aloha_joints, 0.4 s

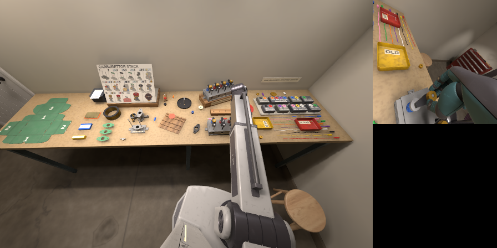R joints -9 87 187 -29 -111 126, 662 4 975, 0 0 -100, -52 -85 0, 17, tips 15 31 122, 24 63 123, 5 62 122, -8 29 64, -17 31 56. Torso joints 709. Base. Camera 22 196 1678, 54 19 -82, 34 -94 0
[-0.158, 1.520, 0.187, -0.508, -1.929, 2.196, 0.18, 0.015, 0.031, 0.122, 0.024, 0.063, 0.123, 0.005, 0.062, 0.122, -0.008, 0.029, 0.064, -0.017, 0.031, 0.056, 0.709, 0.000, 0.000, 0.000]

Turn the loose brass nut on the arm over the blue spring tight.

[-0.157, 1.522, 0.187, -0.510, -1.931, 2.191, 0.20, 0.015, 0.030, 0.122, 0.024, 0.064, 0.123, 0.005, 0.063, 0.122, -0.008, 0.029, 0.065, -0.016, 0.031, 0.056, 0.709, 0.000, 0.000, 0.000]
